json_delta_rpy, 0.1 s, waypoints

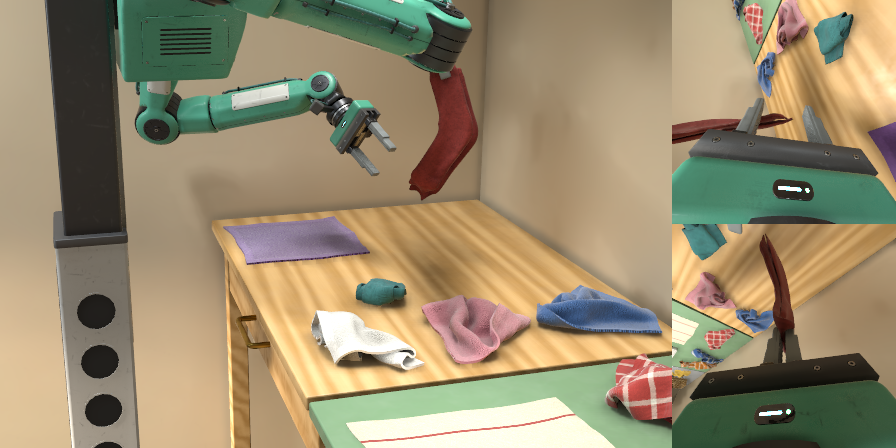R 593 106 548, 31 -21 -93, 53 85 -1, 6. L 469 132 372, 38 -74 -55, -38 42 -82, 58. Base. Camera -136 -1748 846, 25 92 -30, 97 -26 0

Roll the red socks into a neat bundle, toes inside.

{"right": {"position": {"x": 0.1, "y": -0.1, "z": 0.0}, "rotation": {"roll": 0.0, "pitch": 0.0, "yaw": 0.1}, "grip": 0.04}, "left": {"position": {"x": 11.7, "y": 1.0, "z": -5.5}, "rotation": {"roll": 10.9, "pitch": -12.1, "yaw": -4.8}}, "base": {"forward": 0.4, "left": -0.1, "turn_left": 0.0}}
